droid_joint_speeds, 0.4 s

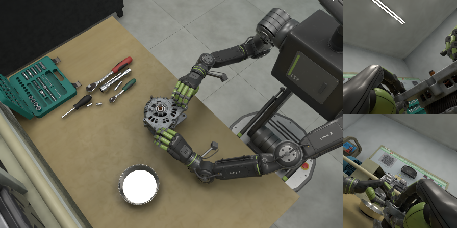R joints -24 15 24 124 104 -32 -74, 416 -280 861, 82 31 -48, 44 18 88, 17, tips 16 29 124, 21 63 125, 4 60 126, -12 57 121, -28 90 109. L joints 61 -13 -94 23 38 58 39, 560 -244 862, 24 -94 -25, -9 23 -97, 9, tips 16 -33 123, 22 -57 125, 5 -58 124, -12 -54 121, -28 -56 109. Torso joints 328. Camera 855 181 1968, -30 -37 -88, -76 65 -1

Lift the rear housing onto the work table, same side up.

[-0.01, 0.06, -0.01, 0.07, -0.14, 0.02, -0.03, 0.99, 0.002, 0.014, -0.005, -0.002, -0.009, -0.002, 0.000, -0.006, -0.002, 0.000, -0.003, -0.002, 0.000, 0.000, 0.000, -0.01, 0.00, 0.02, 0.01, 0.01, 0.02, -0.02, 1.00, 0.000, 0.000, 0.000, 0.000, 0.000, 0.000, 0.000, 0.000, 0.000, 0.000, 0.000, 0.000, 0.000, 0.000, 0.000, 0.000]
